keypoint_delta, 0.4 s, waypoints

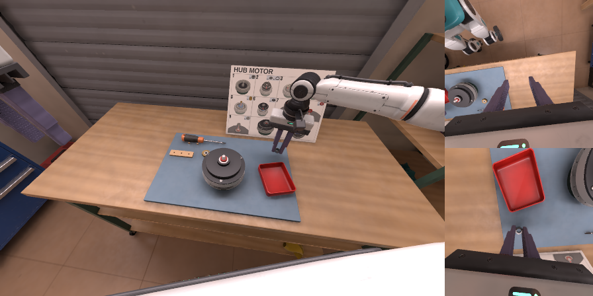R 222 451 387, 0 100 1, -94 0 35, 18. L -367 219 223, 0 100 0, -99 0 13, 56. Base. Head -8 49. Camera 510, 0 75 66, 100 0 0

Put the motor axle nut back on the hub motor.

R452410480484499513515499483 L500500500 B500500500
